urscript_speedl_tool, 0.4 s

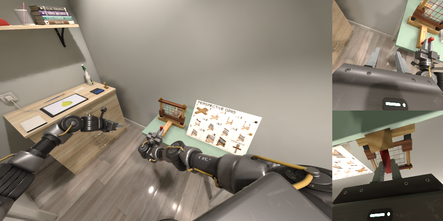R -38 665 576, 48 1 88, -88 0 48, 19. L -322 543 519, 27 70 66, 93 -1 -37, 43. Base. Head -23 39. Camera 1521, 0 63 78, 100 0 0

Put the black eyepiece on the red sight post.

speedl(in_tool([0.000, 0.000, 0.001, 0.00, 0.00, 0.00]), a=5) # right
rq_move(172) # right
speedl(in_tool([0.000, 0.000, 0.000, 0.00, 0.00, 0.00]), a=5) # left
rq_move(155) # left
set_base([0.000, 0.000, 0.000])
set_head([0.00, 0.00])
